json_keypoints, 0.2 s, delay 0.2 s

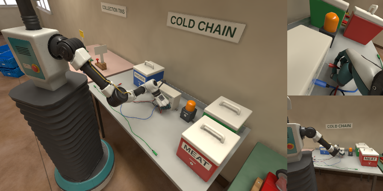R 316 -659 39, 26 -17 -95, -55 -83 0, 2, tips 18 34 107, 20 55 109, 6 46 63, -10 43 56, -22 42 51. Base. Camera -535 -751 771, 76 25 -60, 34 -94 4
{"arm": {"points": [285.5, -638.6, 153.6, 322.2, -649.6, 39.3, 310.2, -667.7, 39.3], "thumb": [17.9, 33.5, 106.7], "index": [20.4, 54.8, 108.7], "middle": [6.0, 45.5, 62.7], "ring": [-9.9, 43.4, 56.0], "little": [-22.4, 41.5, 51.0]}, "base": [0.0, 0.0, 0.000]}

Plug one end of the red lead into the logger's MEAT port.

{"arm": {"points": [284.5, -639.2, 153.7, 320.7, -651.0, 39.5, 309.7, -667.7, 39.5], "thumb": [18.1, 40.1, 102.0], "index": [20.8, 43.9, 101.9], "middle": [6.1, 45.1, 62.2], "ring": [-10.0, 43.5, 56.0], "little": [-22.1, 41.5, 51.1]}, "base": [0.0, 0.2, 0.000]}
